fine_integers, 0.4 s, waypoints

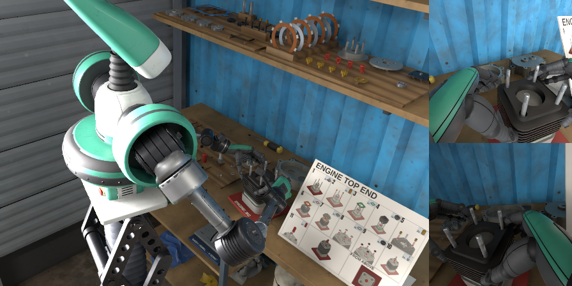R 506 -36 124, 6 77 -64, 97 9 20, 95, tips 16 -9 124, 23 98 125, 3 104 125, -13 98 121, -27 94 107. L 507 62 130, 19 -66 -73, -97 -1 -25, 90, tips 13 7 124, 21 -98 125, 4 -98 125, -12 -99 122, -28 -97 106. Base. Camera -287 -979 1038, 43 74 -52, 88 -48 5
50569,-3569,12351,-15771,-19054,-9502,9471,1577,-880,12392,2282,9756,12536,286,10426,12509,-1297,9761,12101,-2697,9395,10736,50705,6218,13000,17936,-19560,9364,8992,1305,680,12365,2117,-9820,12536,370,-9805,12525,-1222,-9865,12172,-2762,-9728,10600,0,0,0

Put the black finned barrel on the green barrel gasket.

50684,-3431,11977,-15886,-19111,-9639,9557,1551,-1807,11981,2167,11071,12132,370,11430,12098,-1262,11149,11885,-2718,10643,10059,50819,6108,12845,18009,-19519,9484,9600,1504,2111,11763,2122,-11455,11949,368,-11560,12031,-1224,-11579,11654,-2826,-11258,9631,-14,-15,-5
